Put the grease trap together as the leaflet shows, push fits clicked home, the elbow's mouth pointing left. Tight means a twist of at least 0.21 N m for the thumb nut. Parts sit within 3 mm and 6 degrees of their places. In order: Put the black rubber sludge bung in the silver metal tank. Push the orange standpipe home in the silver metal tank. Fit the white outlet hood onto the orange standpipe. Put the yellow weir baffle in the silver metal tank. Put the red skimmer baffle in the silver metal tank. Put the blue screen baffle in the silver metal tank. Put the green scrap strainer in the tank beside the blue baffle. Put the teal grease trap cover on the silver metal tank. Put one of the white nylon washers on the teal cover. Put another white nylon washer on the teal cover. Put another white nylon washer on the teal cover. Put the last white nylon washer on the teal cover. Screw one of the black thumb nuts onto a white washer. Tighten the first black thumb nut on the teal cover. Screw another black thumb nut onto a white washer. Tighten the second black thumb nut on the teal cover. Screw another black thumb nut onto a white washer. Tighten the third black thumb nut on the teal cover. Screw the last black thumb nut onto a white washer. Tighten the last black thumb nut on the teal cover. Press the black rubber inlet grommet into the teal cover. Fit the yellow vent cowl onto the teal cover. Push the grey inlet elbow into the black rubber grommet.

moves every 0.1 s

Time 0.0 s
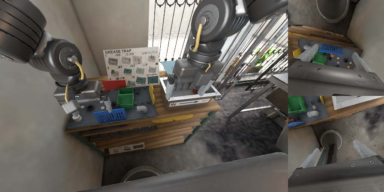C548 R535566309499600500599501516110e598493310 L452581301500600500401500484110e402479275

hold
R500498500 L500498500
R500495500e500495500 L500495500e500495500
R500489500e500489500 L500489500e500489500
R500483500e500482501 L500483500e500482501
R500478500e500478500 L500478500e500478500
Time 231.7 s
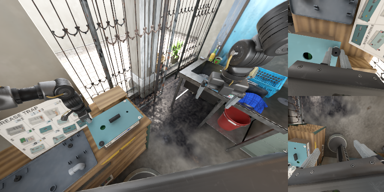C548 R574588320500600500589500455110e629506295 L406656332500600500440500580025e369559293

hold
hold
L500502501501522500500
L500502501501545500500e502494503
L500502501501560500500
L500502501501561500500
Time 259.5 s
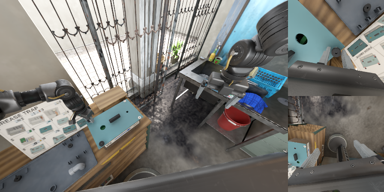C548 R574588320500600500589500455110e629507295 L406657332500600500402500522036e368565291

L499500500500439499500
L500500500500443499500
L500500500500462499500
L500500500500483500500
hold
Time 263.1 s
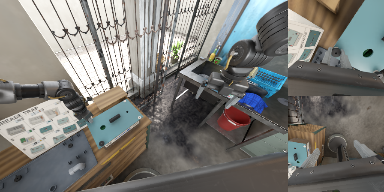C548 R574588320500600500589500455110e629506296 L406658332500600500583500444026e372552296

L500500501500530500500
L500500500500524500500
L499500500500516500500
L499500500500512500500
L500500500500497500500
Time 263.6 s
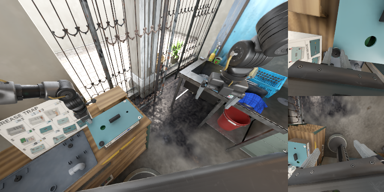C548 R574588320500600500589500455110e629507296 L406658332500600500558500419025e372552296

hold
hold
hold
hold
L500500500500511500500
L500500500500524500500e500501500
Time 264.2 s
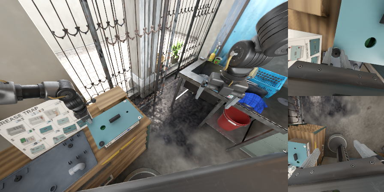C548 R574588320500600500589500455110e629507295 L406658332500600500560500420025e372553296

L500500500500533500500
L499500500500531500500
L499500500500521500500
hold
hold
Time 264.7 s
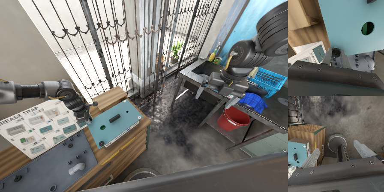C548 R574588320500600500589500455110e629507295 L406658332500600500526500403025e372552296

hold
L499500501500501500511
hold
hold
hold
hold
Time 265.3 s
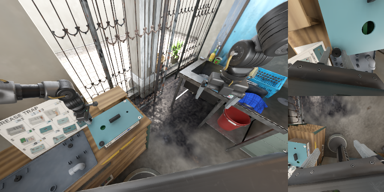C548 R574588320500600500589500455110e630507295 L406658332500600500525500403036e373552296

hold
hold
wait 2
L500490499500501500500
L499480499501500500505
L495472495501492500500
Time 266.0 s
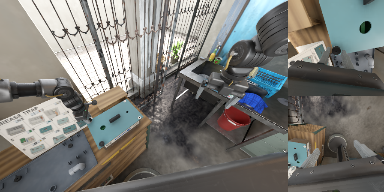C548 R574588320500600500589500455110e630507295 L406653332500600501525501403036e372550295

L489474490500483500500
L484488485499475500500
L480505483500470500500
L479517482500468500500
L478520482500467500500
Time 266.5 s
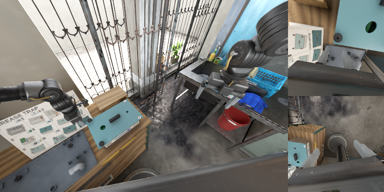C548 R574588320500600500589500455110e630507295 L398652325500600500564500423041e364549287

L479518483500468499500
L479518482500467500500
L480517482500468500500
L480518482500468500500
L479519482500467500500
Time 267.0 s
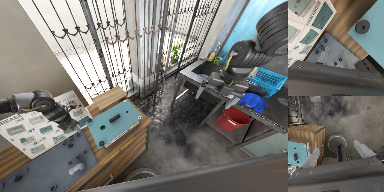C548 R574588320500600500589500455110e629507295 L388661316500600500595500468041e356556278

L479519482500467500500
L479518482500467500500
L479518482500468500500
L479518481500468500500e490509480
L480518482500468500500e491508481
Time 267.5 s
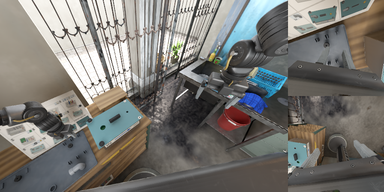C548 R574588320500600500589500455110e630507295 L378670307500600500598500522041e351563268

L480517483500469500500e492507482
L481518483500470500500
L484520486500475500500
L488523489500480500500
L493522493500489500500
